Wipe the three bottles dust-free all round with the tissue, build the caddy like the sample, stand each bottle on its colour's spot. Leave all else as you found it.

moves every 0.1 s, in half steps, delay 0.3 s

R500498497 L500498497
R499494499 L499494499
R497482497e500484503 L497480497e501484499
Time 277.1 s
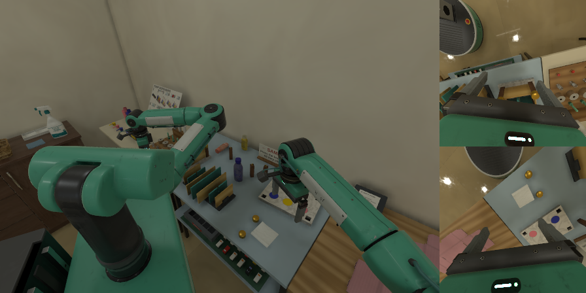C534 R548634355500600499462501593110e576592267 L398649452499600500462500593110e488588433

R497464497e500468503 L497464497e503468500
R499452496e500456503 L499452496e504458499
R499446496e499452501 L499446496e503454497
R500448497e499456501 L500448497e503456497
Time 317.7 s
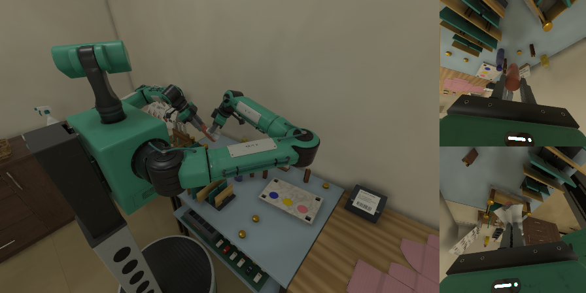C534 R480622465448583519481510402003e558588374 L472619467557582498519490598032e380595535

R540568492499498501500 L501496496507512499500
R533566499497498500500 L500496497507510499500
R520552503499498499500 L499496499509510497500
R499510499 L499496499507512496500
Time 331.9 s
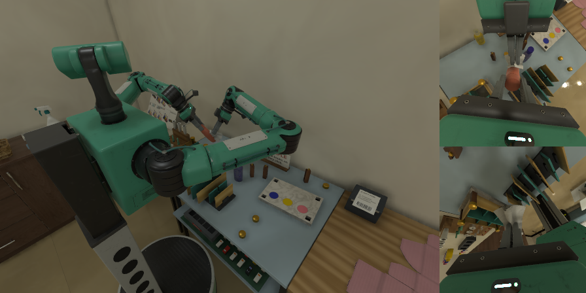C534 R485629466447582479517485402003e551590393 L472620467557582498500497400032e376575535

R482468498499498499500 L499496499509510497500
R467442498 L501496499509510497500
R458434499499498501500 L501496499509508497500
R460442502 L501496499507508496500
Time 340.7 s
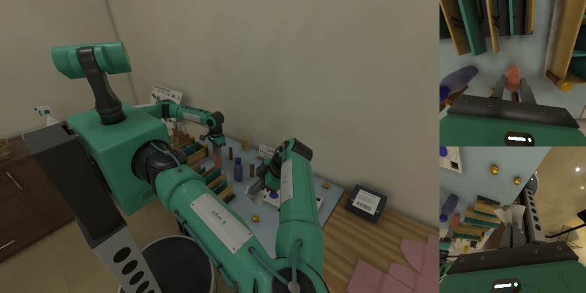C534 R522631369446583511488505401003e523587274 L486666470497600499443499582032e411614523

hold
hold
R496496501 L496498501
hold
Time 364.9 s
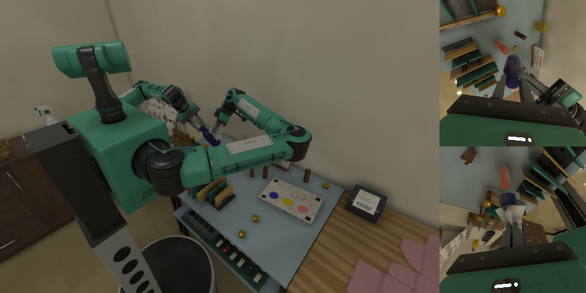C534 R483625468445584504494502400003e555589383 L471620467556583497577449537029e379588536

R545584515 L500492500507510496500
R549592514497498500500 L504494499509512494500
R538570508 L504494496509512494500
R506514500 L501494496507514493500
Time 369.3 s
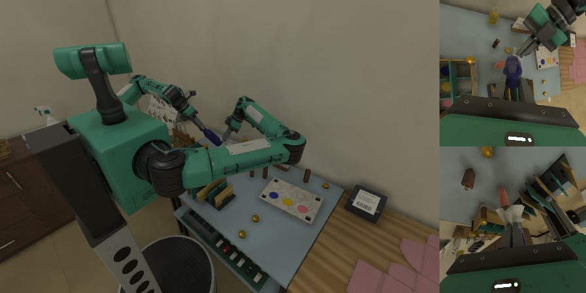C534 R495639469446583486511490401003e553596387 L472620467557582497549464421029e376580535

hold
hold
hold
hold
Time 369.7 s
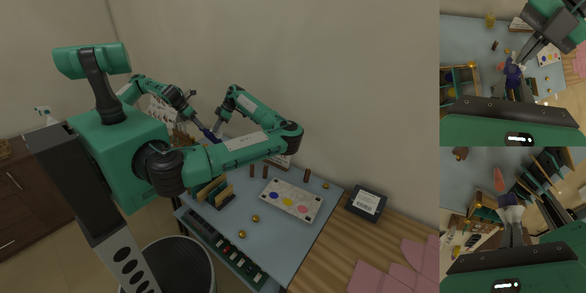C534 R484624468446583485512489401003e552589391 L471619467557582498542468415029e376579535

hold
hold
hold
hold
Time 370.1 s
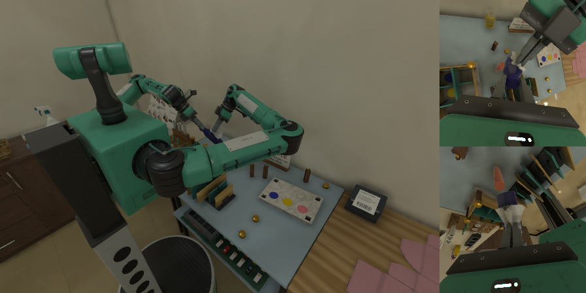C534 R484624468446583485512489401003e552589391 L472619467557582498542468415029e376579535

R476488498e493484515 L500498497504506499500
R460480499499498499500e488480525 L499498499507510499500
R486496497 L499496499509512497500
R526524495499498501500 L500496500509512497500
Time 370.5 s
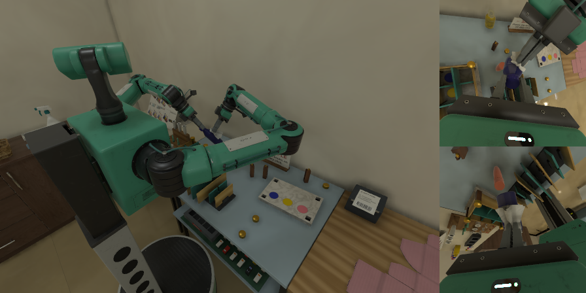C534 R484625468446583485512489401003e552589391 L472619467557582498542468415029e376579535

R552560494499498501500 L503496497509512497500
R562586492 L503494497509510497500
R557588492499498499500 L501494499510510496500
R541568494 L499494499510512496500
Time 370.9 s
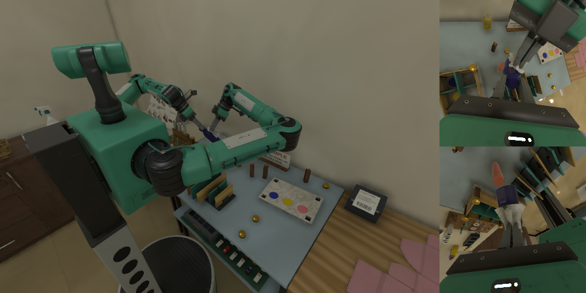C534 R482624468446583483513488402003e551588393 L471620467557582497535473410029e376578535

R504512496 L497496497507510496500
R467456498499498499500 L499496499507510496500
R443420502 L499496499509510497500
R435412502 L497496500509510497500
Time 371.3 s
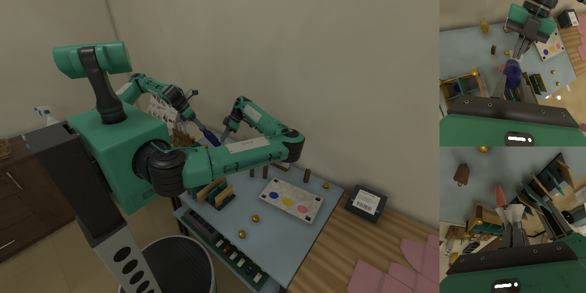C534 R494641467446582481514487402003e553596388 L472619467557582497526479406029e376577535

R441430502499498501500 L499498499507510499500
R455460502 L500498497507510499500
R493494501499498501500 L500498497507510499500
R531524498 L500498497507510499500
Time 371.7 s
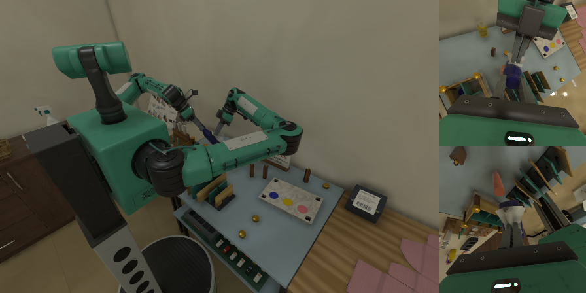C534 R484627468447583481515487402003e551589393 L471619467557582498519484403029e376577535

R554558495 L501498496507510499500
R562582492500498500500 L501498496507510499500
R557584492 L500498497507510499500
R543566495499498499500 L499496499507510499500
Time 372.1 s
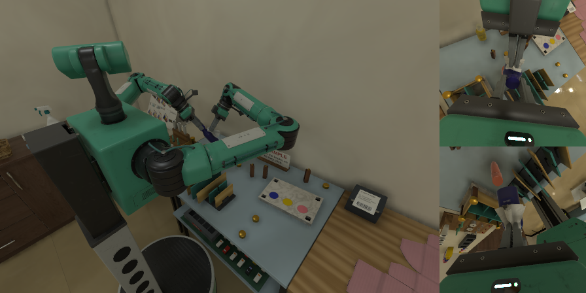C534 R482625468447582479517485402003e550588395 L471619468558582498511489401029e376577535

R504512499 L499496499507510499500
R465456501 L499496499509508497500
R442420503499498499500 L497496497507508496500
R436412503 L497496497507510496500
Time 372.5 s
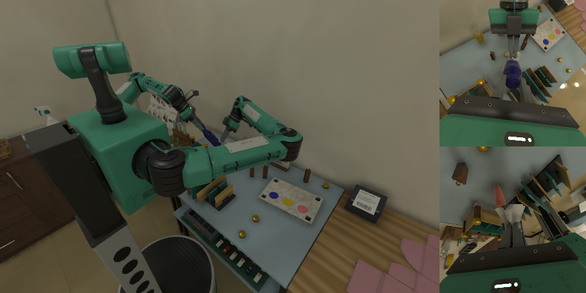C534 R494641468447581477518485403003e552597391 L472619467557582497503495400029e376576535

R443432502499498501500 L500498500506510497500
R458460499 L500498500507508499500
R493494498 L501498499507508499500
R528526498500498500500 L501496496507510499500
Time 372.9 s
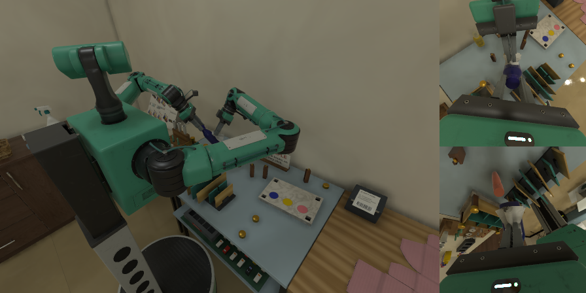C534 R484628469448582476519484403003e550590396 L471619467557582498496500400029e375575535

R551560495 L500496497507510499500
R557582495500498500500 L500496497507508499500
R552582497 L500496497507508499500
R541564496499498499500 L500496497507510496500
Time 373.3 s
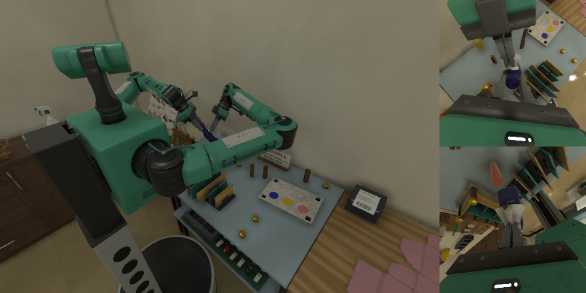C534 R482625469448582475520484403003e549589397 L472619467557582497489505401029e375575535

R504512499 L499496499507510496500
R467458501499498499500 L499496499506508497500
R446424502 L499496499506508497500
R439416503 L499498499507510496500
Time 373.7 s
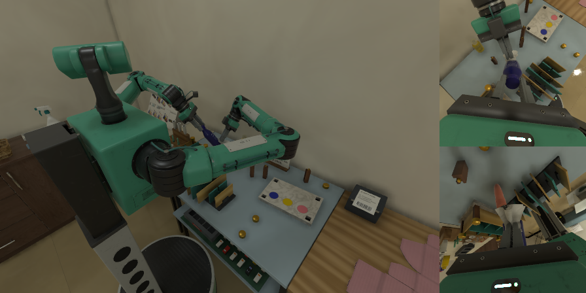C534 R493641469447581474521483404003e551597394 L472619467557582497481510402029e375574535

R445430501499498501500 L500498500509510497500
R462452498 L501498499507508499500
R503460503501500501500
R540462501503504500500 L499498496501502499500
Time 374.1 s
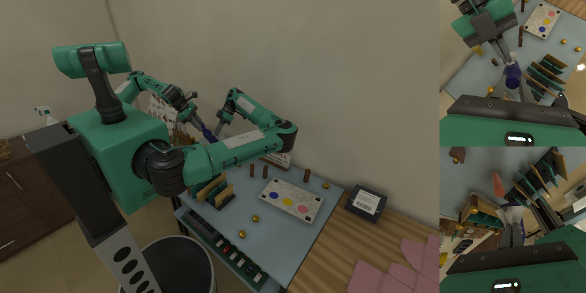C534 R484628470448581473522482404003e549590398 L471619467557582497474515404029e375574535

R534478469510516499500 L499498496
R511498437518526499500
R500506419521530499500
R496506418521530499500
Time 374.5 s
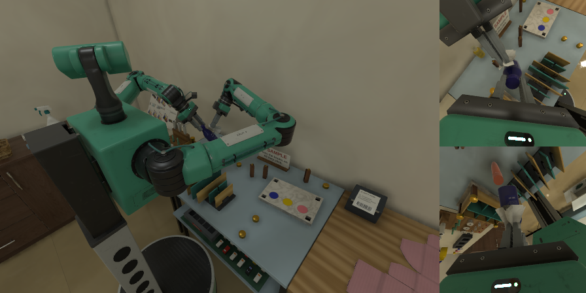C534 R484619470448581474521483404003e548585399 L472619468558582498471518406029e375574535

R494506428518526499500
R495506441516520502500
R498504463508512503500
R499500484503506500500
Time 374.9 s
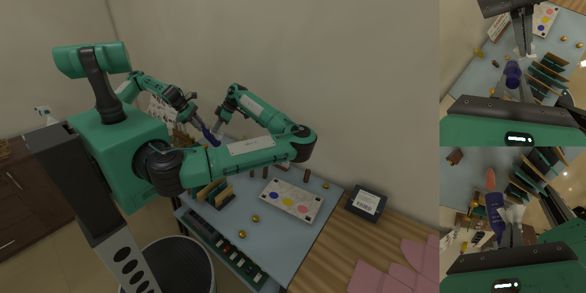C534 R485619455446584498500498400003e558587374 L472619467558582498471518406029e375574535

R499498496
hold
hold
hold
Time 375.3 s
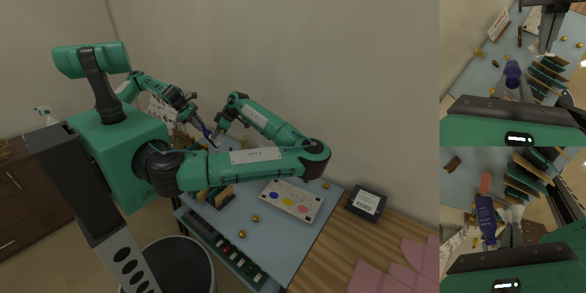C534 R485620446446583510489505401003e560588360 L472619467558582498471518406029e375574535

hold
hold
hold
hold
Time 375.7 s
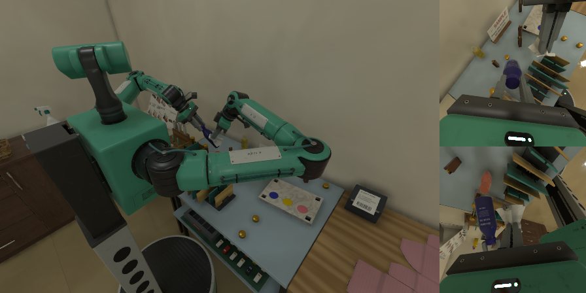C534 R485620446446584510489505401003e560588360 L472619467558582498471518406029e375574535

hold
hold
hold
hold
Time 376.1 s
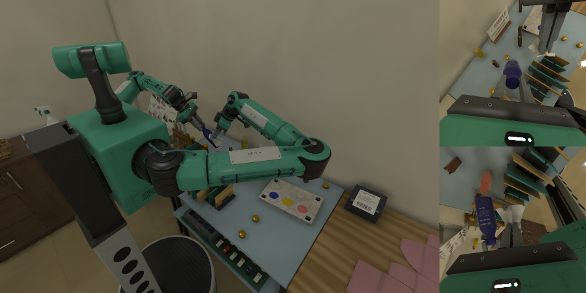C534 R485620446446584510489505401003e560588360 L472619467558582498471518406029e375574535

hold
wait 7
L499498499477468500500
L497498497455438502500e501512501
L497498497448428501500
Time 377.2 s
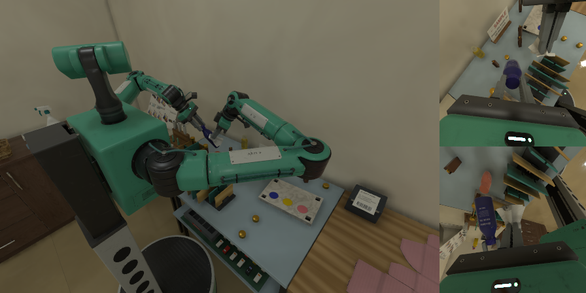C534 R485620446446584510489505401003e560588360 L472619467558582498471518406029e375574535

L499496499448426501500
L499498499448426501500
L499498499448426501500
L499498499449426502500
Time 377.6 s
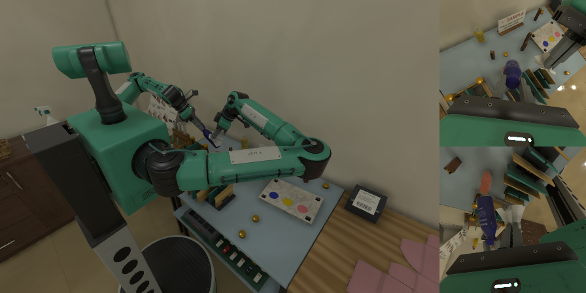C534 R485620446446584510489505401003e560588360 L472619467558582497515486402029e375576535

L499496499448426501500
L497498497446426502500e501518501
L497498497446426502500
L499498499448424501500
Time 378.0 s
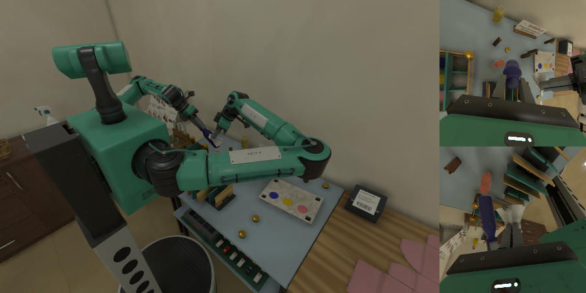C534 R485620446446584510489505401003e560588360 L472619467557582498563454437029e376581535

L499498499452430499500
L497498497469458500500
L499496499489486500500
hold
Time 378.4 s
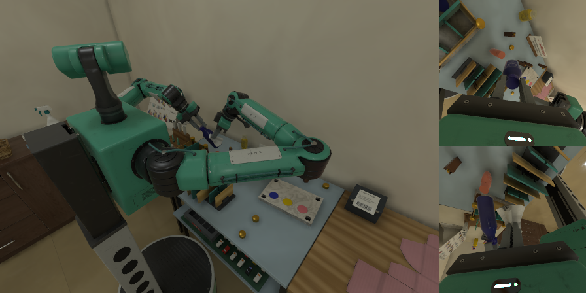C534 R485620446446584510489505401003e560588360 L472619467558582498582442502029e377585536

hold
hold
hold
L496498499
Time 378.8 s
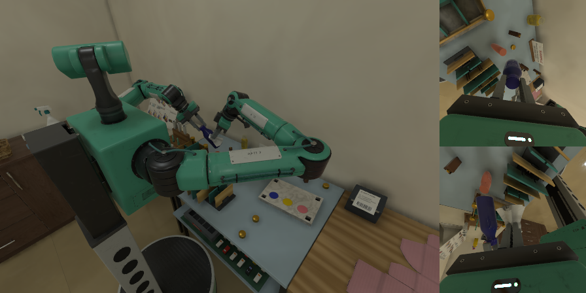C534 R485620446446584510489505401003e560588360 L472619467558582497581444518029e378587536

hold
hold
hold
hold
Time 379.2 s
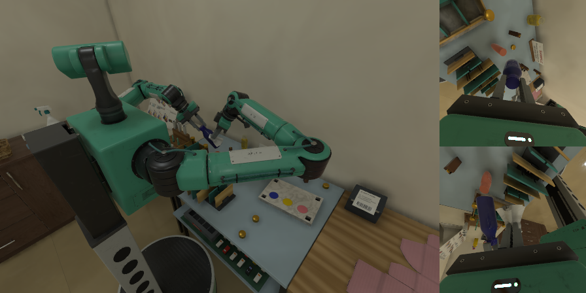C534 R485620446446584510489505401003e560588360 L471619467558582497581444517029e377587536

hold
L499498499
hold
hold
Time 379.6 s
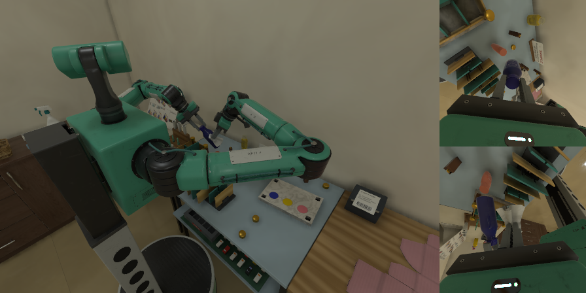C534 R485620446446584510489505401003e560588360 L471619467558582497581444517029e377587536

hold
hold
hold
hold
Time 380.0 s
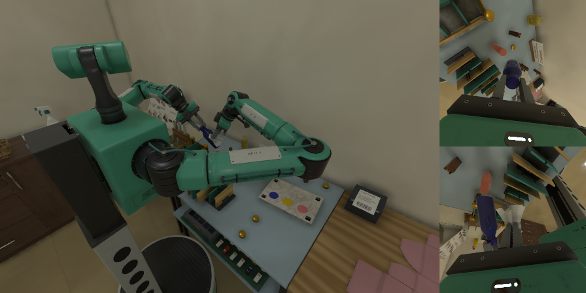C534 R485620446446584510489505401003e560588360 L472619467558582497581444517029e377587536

hold
L499498499477468500500
L499498499455436502500
L497498497448428501500e506516500
Re501500499 L499496499448426501500
L499496499448426501500
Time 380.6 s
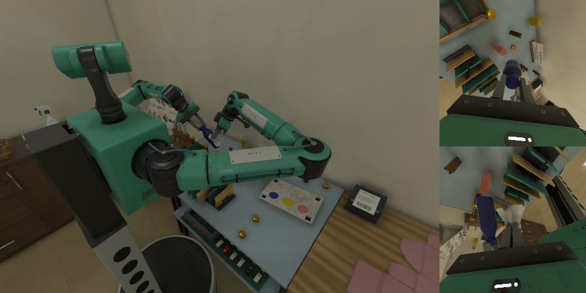C534 R485620446446584510489505401003e560588360 L472619467558582498579445529029e377588536

L500498497448426501500
L497500497448426501500
L499498499448426501500
L499498499446426502500
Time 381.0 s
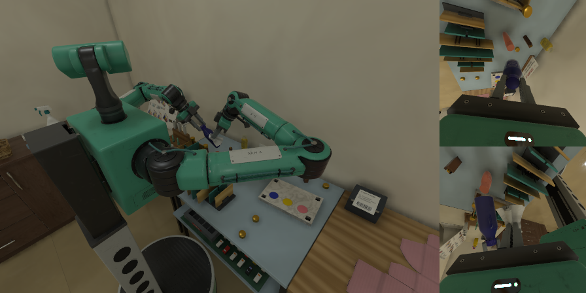C534 R485620446446584510489505401003e560587360 L472619467558582498546470583029e379591535

L499496499446426499500
L497498497448426501500
L497498497450432501500
L499498499469458500500
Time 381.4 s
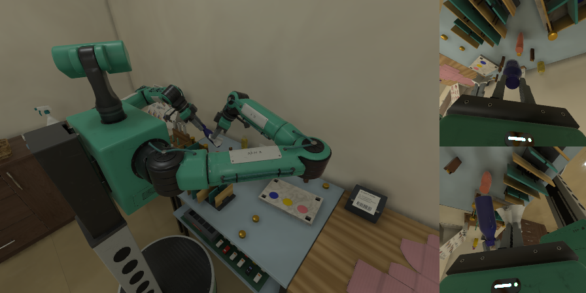C534 R485620446446584510489505401003e560587360 L472619467557582498492508599029e381597535

L499498499
L499496499499498499500
hold
hold
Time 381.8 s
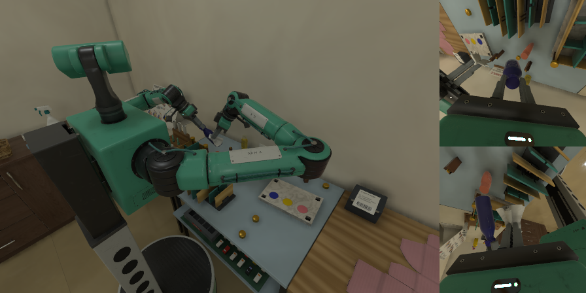C534 R485620446446584510489505401003e560587360 L472619467557582497449538577029e382603534

hold
hold
hold
hold
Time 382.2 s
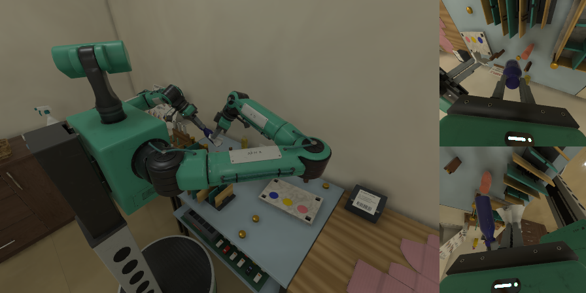C534 R485620446446584510489505401003e560587360 L472619467558582497449539577029e382603534

hold
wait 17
R524490474 L518512536500500514500
R552478447 L537526573500500528500
R565474437 L547530586499498534500
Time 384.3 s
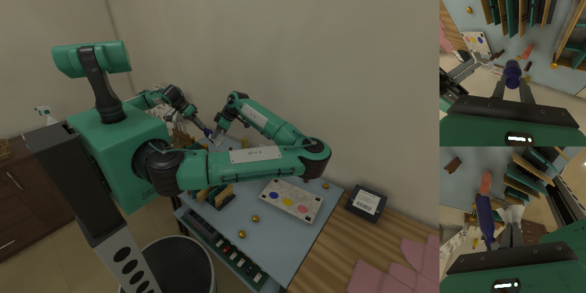C534 R485620446446584510489505401003e560587360 L472619467558582497449539577029e382603534

R563476439 L545530584501498533500e528482498
R562474440500500500500 L544528586501500533500e535484496
R559474440 L541526588501500533500
R553482446 L541526586501500533500
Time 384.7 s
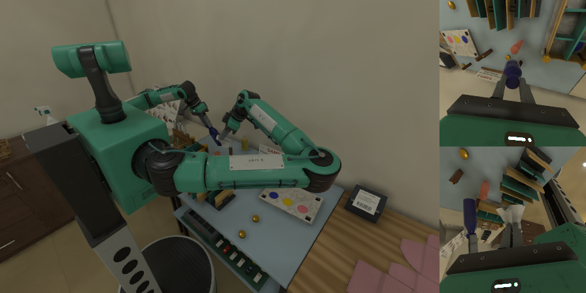C534 R496616436446584511489505401003e560587347 L480625482539592497442528576029e384602534

R545494454 L543526584501500533500
R527498474 L540530581501500530500
L534536573501500527500
L522552551503498517500
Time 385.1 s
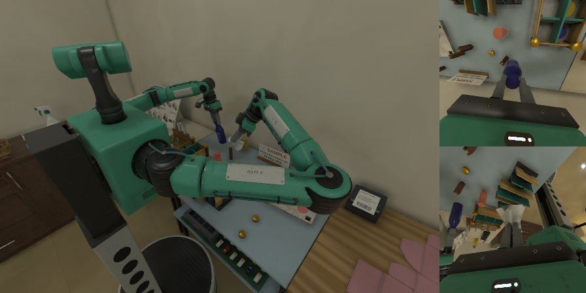C534 R509612424446583511489506401003e558587330 L489632502515599496437512577029e393599532

L510568524503498509500
L501578507e507532493
L499578501e503532494
L497558500
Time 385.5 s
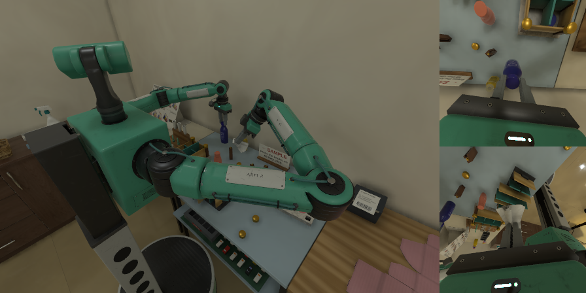C534 R512612422446583510489505401003e557587326 L496643515497600496435501576029e405599528

L497534500
L497512500
hold
R496498499
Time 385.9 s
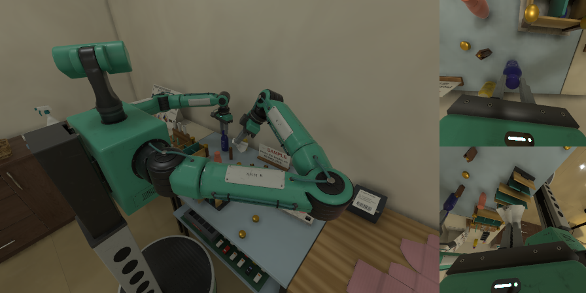C534 R512612422446583511489505401003e557587326 L496658516496600497435500576029e406605527

hold
hold
hold
hold
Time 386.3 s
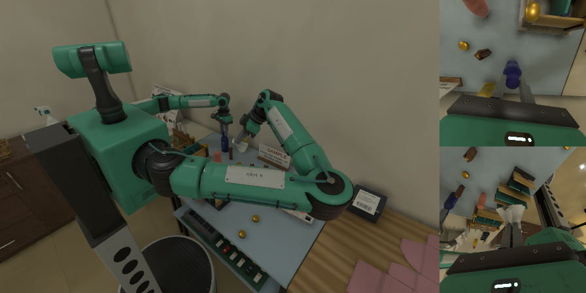C534 R512612422446583511489505401003e557587326 L496659515497600497435500576029e405606527

R496498501 L497496500
hold
hold
hold
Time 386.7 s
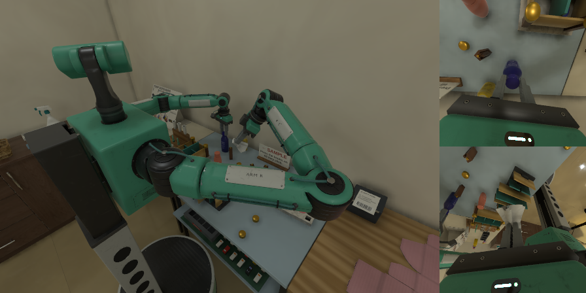C534 R512612422446583511489505401003e557587326 L496659516497600497435500576029e405606527

hold
hold
hold
hold
